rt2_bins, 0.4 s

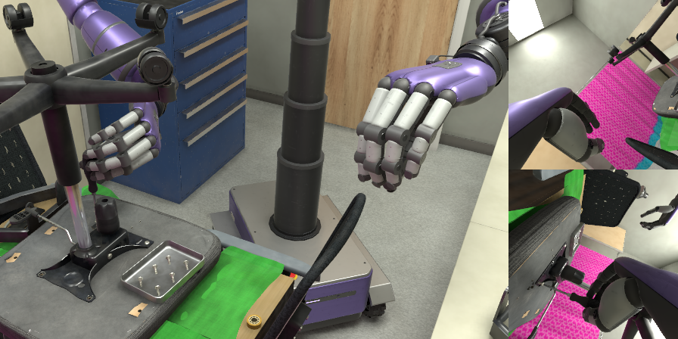R 436 -720 906, 40 -89 -21, 92 38 10, 26, tips 26 55 217, 36 106 219, 7 109 219, -22 104 212, -48 107 191. L 952 -255 1122, 31 -45 -83, -19 83 -52, 30, tips 26 -54 218, 37 -110 219, 7 -110 219, -22 -111 213, -48 -115 191. Camera 1647 -705 1605, -81 26 -52, 29 96 2

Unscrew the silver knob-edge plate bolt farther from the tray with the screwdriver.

0 126 126 128 128 128 186 237 128 128 128 128 128 128 128 128 128 128 128 128 128 128 128 128 128 128 128 128 128 210 128 128 128 128 128 128 128 128 128 128 128 128 128 128 128
